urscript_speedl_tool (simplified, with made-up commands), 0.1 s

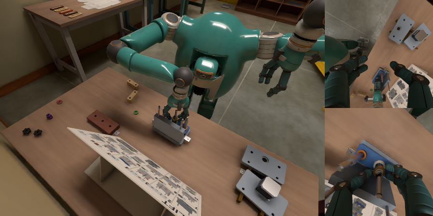R 91 586 454, -1 100 0, 100 1 4, 29, tips 0 -24 146, 12 22 146, -12 22 146. L 390 349 423, 0 100 1, -14 1 -99, 50, tips 0 34 146, 12 -33 147, -12 -33 146. Base. Camera 682, 4 75 66, 100 -6 0

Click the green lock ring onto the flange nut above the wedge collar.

right: speedl(in_tool([0.000, -0.001, -0.055, 0.00, 0.00, 0.00]), a=5)
right: rq_move(196)
right: set_thumb([0.000, 0.000, 0.000])
right: set_index([0.000, 0.000, 0.000])
right: set_middle([0.000, 0.000, 0.000])
left: speedl(in_tool([0.000, 0.000, 0.000, 0.00, 0.00, 0.00]), a=5)
left: rq_move(155)
left: set_thumb([0.000, 0.000, 0.000])
left: set_index([0.000, 0.000, 0.000])
left: set_middle([0.000, 0.000, 0.000])
set_base([0.000, 0.000, 0.00])
